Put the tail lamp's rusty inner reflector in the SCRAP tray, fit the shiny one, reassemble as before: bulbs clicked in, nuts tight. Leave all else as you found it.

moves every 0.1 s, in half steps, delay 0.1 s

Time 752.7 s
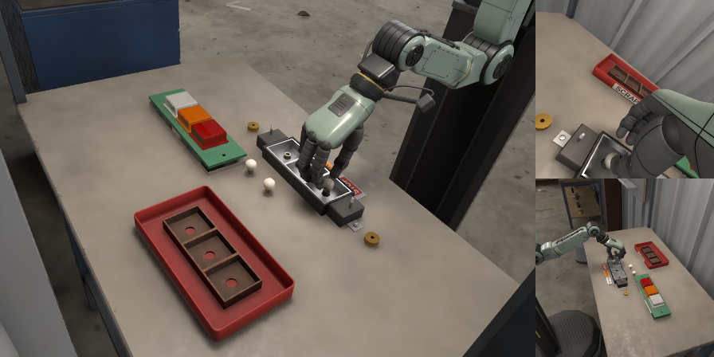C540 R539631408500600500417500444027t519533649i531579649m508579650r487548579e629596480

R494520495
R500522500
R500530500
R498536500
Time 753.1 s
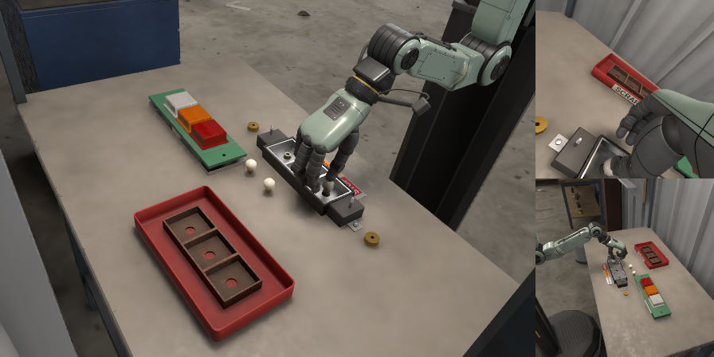C540 R538633407500600500417500444028t519532649i531579649m508579650r487549579e627596478

R498536500t501501500
R500536502
Rt502502500
hold
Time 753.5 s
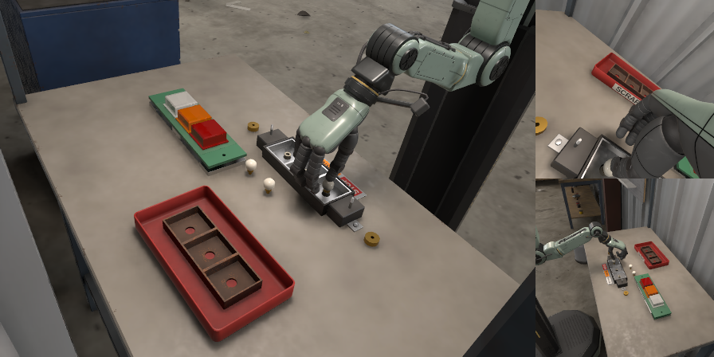C540 R538633407501600501417501444028t519531648i531579649m508579650r487549579e626596477

R500534502t502503501
R500524502
R502514502
R511502507t502503501
R523496514
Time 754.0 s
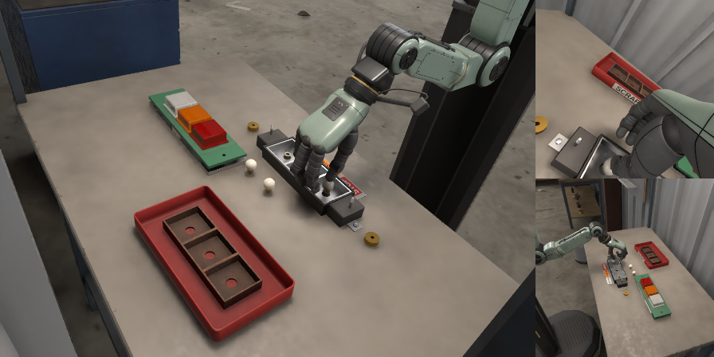C540 R539633408502600501417502444026t520534649i531579649m508579650r487549579e627596478

R526506518
R523522516t499499499
R513528509t499498499
R502526502
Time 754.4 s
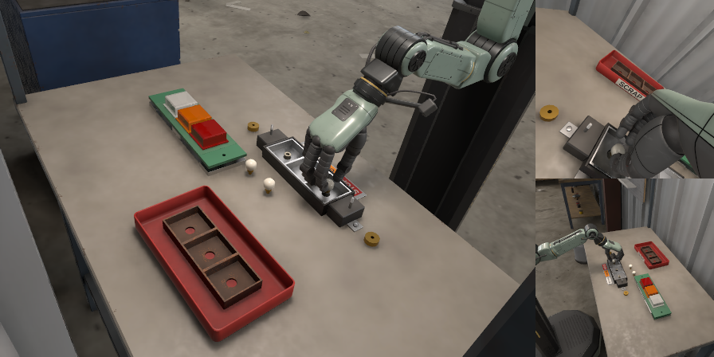C540 R543636411500600500417500443026t520534649i531579649m508579650r487549579e633595483

R498516500
Rt499499500
R502500500
hold
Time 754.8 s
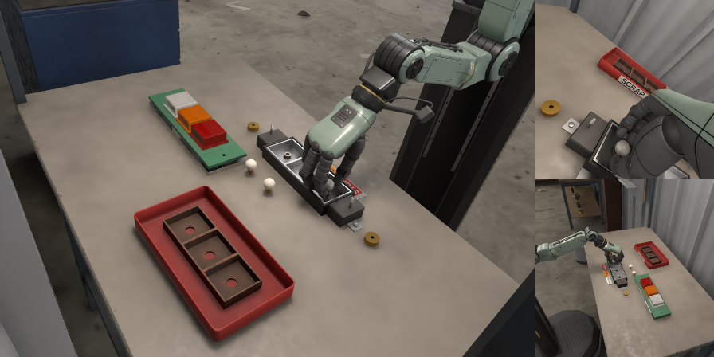C540 R543638411500600500417500444027t520533648i531579649m508579650r487549579e633595483

Rt500501500m500499500
Rt500505500i500496500m500495500
Rt500508500i500493500m500492500
Rt500509500i500490500m500495500
